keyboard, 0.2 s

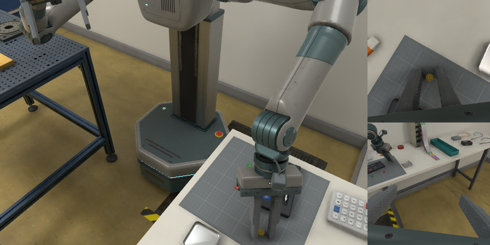R -335 366 750, 34 49 -80, -94 12 -32, 128. L 183 656 315, 2 93 -36, -100 0 -5, 28. Camera 1475, 0 69 72, 100 0 0

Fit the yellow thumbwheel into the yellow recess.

L> x13
